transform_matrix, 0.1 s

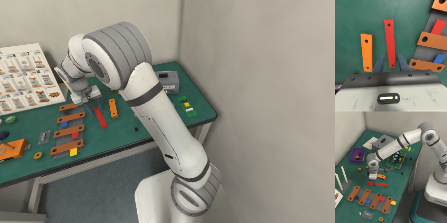R 531 313 42, 0 -1 -100, -27 96 -1, 38. Camera -3 125 554, 60 -22 -77, -34 -94 0
matrix: -0.963 -0.269 0.002 0.531 -0.269 0.963 -0.009 0.313 0.000 -0.009 -1.000 0.042; gripper: 0.038

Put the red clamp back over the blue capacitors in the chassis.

matrix: -0.966 -0.257 0.005 0.531 -0.257 0.966 0.001 0.314 -0.005 -0.001 -1.000 0.032
